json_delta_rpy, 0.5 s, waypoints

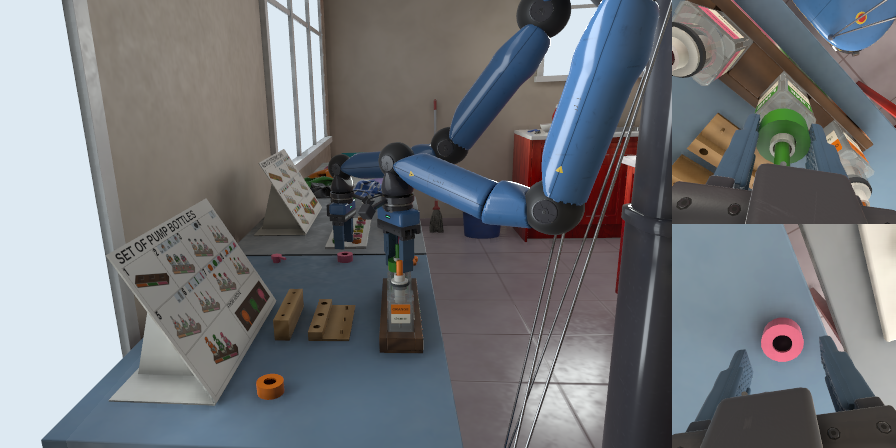R 572 -393 59, 1 0 -100, -26 -97 0, 66. L 411 1 129, -1 -1 -100, -54 84 0, 46. Base. Camera 416 1052 499, 12 -96 -26, -99 -11 -5

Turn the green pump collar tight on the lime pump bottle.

{"right": {"position": {"x": -0.9, "y": 0.3, "z": 0.8}}, "left": {"position": {"x": 0.3, "y": -0.2, "z": -0.1}, "rotation": {"roll": -0.3, "pitch": -0.7, "yaw": -39.7}, "grip": 0.63}, "base": {"forward": 0.1, "left": 0.4, "turn_left": 0.0}}
